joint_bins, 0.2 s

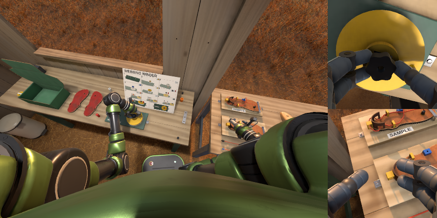R joints 76 -20 135 -117 104 -130, 320 -480 992, 65 -41 -65, -53 -85 0, 34, tips 0 -26 145, 12 25 146, -12 25 146. L joints 7 1 109 43 -112 95, 456 195 877, 0 0 -100, -7 -100 0, 24, tips 0 21 145, 12 -20 146, -12 -20 146. Torso joints 649. Base. Head -4 62. Camera 97 -4 1636, 47 -3 -88, -7 -100 0

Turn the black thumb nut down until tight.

128 128 128 128 128 128 69 128 128 128 128 128 128 128 128 128 128 128 128 128 128 128 12 128 139 133 128 118 132 128 119 132 128 128 128 128 128 128
